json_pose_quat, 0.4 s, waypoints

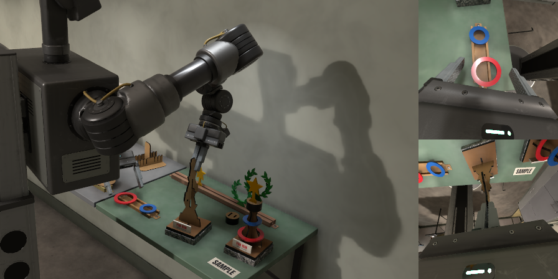R 408 -115 216, -48 -22 -85, 41 -91 1, 4. L 308 142 53, -4 -68 -73, -100 6 0, 101. Base. Camera -346 -1138 817, 57 73 -37, 80 -59 6
{"right": {"position": [0.408, -0.115, 0.216], "rotation": [0.059, 0.942, 0.199, -0.266], "gripper": 0.004}, "left": {"position": [0.308, 0.142, 0.053], "rotation": [0.266, 0.636, -0.680, 0.252], "gripper": 0.101}, "base": [0.000, 0.000, 0.000]}

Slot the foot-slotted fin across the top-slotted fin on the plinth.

{"right": {"position": [0.408, -0.114, 0.143], "rotation": [0.058, 0.942, 0.199, -0.263], "gripper": 0.000}, "left": {"position": [0.308, 0.142, 0.052], "rotation": [0.265, 0.637, -0.679, 0.252]}}
